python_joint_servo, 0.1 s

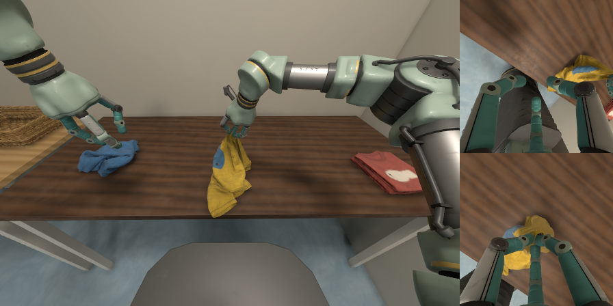R joints 113 20 -101 90 -108 79 -48, 592 -11 987, 37 22 -90, 16 -97 -17, 0, tips 0 -12 145, 3 1 146, -8 3 144. L joints 129 60 -94 112 -106 119 -5, 420 287 1080, 20 -14 -97, 92 -32 24, 40, tips 0 28 147, 24 -14 147, -25 -14 147. Torso joints 247. Base. Head 0 40. Camera 110 2 1292, 76 0 -65, 0 -100 0
right.servo_j([1.967, 0.346, -1.760, 1.574, -1.882, 1.383, -0.841])
right.gripper.move(0.000)
right.move_thumb(0.000, -0.012, 0.145)
right.move_index(0.003, 0.001, 0.146)
right.move_middle(-0.008, 0.003, 0.144)
left.servo_j([2.250, 1.047, -1.637, 1.948, -1.842, 2.079, -0.091])
left.gripper.move(0.040)
left.move_thumb(0.000, 0.028, 0.147)
left.move_index(0.024, -0.014, 0.147)
left.move_middle(-0.025, -0.014, 0.147)
torso.move(0.247)
base.move(0.000, 0.000, 0.000)
head.move(0.000, 0.699)

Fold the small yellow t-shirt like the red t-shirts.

right.servo_j([1.897, 0.335, -1.787, 1.533, -1.968, 1.287, -0.823])
right.gripper.move(0.038)
right.move_thumb(0.000, 0.016, 0.125)
right.move_index(-0.032, -0.019, 0.109)
right.move_middle(0.024, -0.014, 0.114)
left.gripper.move(0.041)
left.move_index(0.025, -0.014, 0.147)
